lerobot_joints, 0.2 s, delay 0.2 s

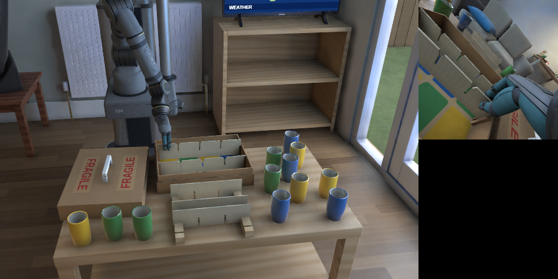R joints 7 31 35 142 -134 41 148, 395 134 534, 8 -1 -100, 100 2 8, 0, tips 13 33 104, 18 42 105, 4 43 104. Torso joints 265. Base. Camera 1614 118 1256, -86 12 -49, 14 99 0
{"j1.pos": 6.8, "j2.pos": 30.8, "j3.pos": 34.7, "j4.pos": 141.5, "j5.pos": -134.3, "j6.pos": 41.2, "j7.pos": 147.7, "grip.pos": 0, "thumb_x.pos": 13.2, "thumb_y.pos": 32.7, "thumb_z.pos": 103.7, "index_x.pos": 18.2, "index_y.pos": 42.3, "index_z.pos": 105.2, "middle_x.pos": 4.1, "middle_y.pos": 43.1, "middle_z.pos": 104.4, "t1.pos": 265.3, "forward.pos": 0.0, "left.pos": 0.0, "turn_left.pos": 0.0}

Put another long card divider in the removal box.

{"j1.pos": 6.4, "j2.pos": 38.7, "j3.pos": 32.9, "j4.pos": 139.7, "j5.pos": -140.0, "j6.pos": 46.3, "j7.pos": 150.3, "grip.pos": 0, "thumb_x.pos": 16.1, "thumb_y.pos": 56.4, "thumb_z.pos": 92.2, "index_x.pos": 15.7, "index_y.pos": 25.7, "index_z.pos": 96.5, "middle_x.pos": 4.2, "middle_y.pos": 35.5, "middle_z.pos": 100.3, "t1.pos": 265.3, "forward.pos": -0.1, "left.pos": -0.1, "turn_left.pos": 0.0}
